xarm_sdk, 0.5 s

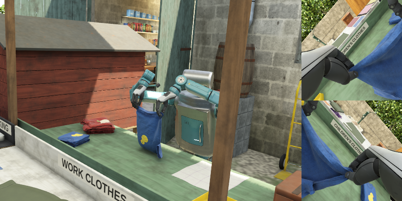R 595 -116 280, 9 2 -100, 98 18 9, 0, tips 16 42 123, 19 57 125, 4 55 124. L 599 96 280, 8 -2 -100, -98 20 -8, 0, tips 16 -43 122, 19 -57 125, 4 -54 124. Base. Camera 1865 1278 718, -69 -69 -20, -72 69 6
right.set_servo_cartesian([595.2, -115.9, 279.7, 174.8, 0.0, 100.7])
right.set_gripper_position(0)
right.move_thumb(16.1, 42.2, 122.6)
right.move_index(18.9, 56.8, 125.2)
right.move_middle(4.5, 54.5, 124.2)
left.set_servo_cartesian([599.1, 96.5, 280.4, -175.2, -0.1, -101.3])
left.set_gripper_position(0)
left.move_thumb(15.9, -42.7, 122.5)
left.move_index(18.8, -57.1, 125.4)
left.move_middle(4.3, -53.8, 124.3)
base.move(0.0, 0.0, 0.0)

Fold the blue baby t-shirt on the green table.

right.set_servo_cartesian([542.3, -115.2, 359.6, 172.0, 0.1, 102.4])
right.move_thumb(18.1, 63.9, 112.6)
right.move_index(19.6, 38.4, 117.2)
right.move_middle(4.5, 48.6, 120.9)
left.set_servo_cartesian([545.9, 97.4, 360.7, -172.2, 0.0, -102.9])
left.set_gripper_position(5)
left.move_thumb(17.9, -63.7, 112.4)
left.move_index(19.4, -39.0, 118.2)
left.move_middle(4.6, -46.9, 121.0)
base.move(0.1, 0.0, 0.0)
